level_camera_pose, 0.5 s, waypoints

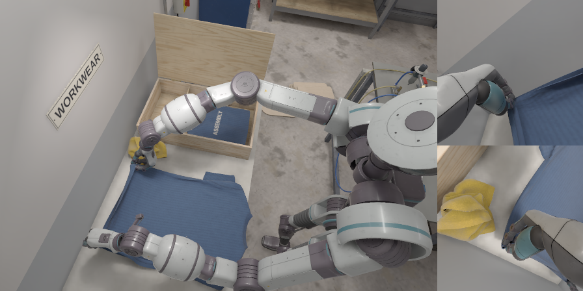R -336 1173 646, -79 61 -4, 60 76 -25, 0, tips 22 55 151, 37 65 154, 6 66 153. L -412 1170 268, -35 94 2, 94 35 -6, 0, tips 21 -55 151, 29 -70 154, 5 -68 153. Base. Camera 2146, 5 84 54, 100 -6 0
R416793411421561496560576475000t500500500i500500500m500500500 L397792317465594502594535494000t500500500i500500500m500500500 B500500500

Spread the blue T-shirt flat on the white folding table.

R415795412421561496560576475000t503525487i493482491m501491495 L396794317466594502594534494000t504474488i500521490m501507496 B501500500
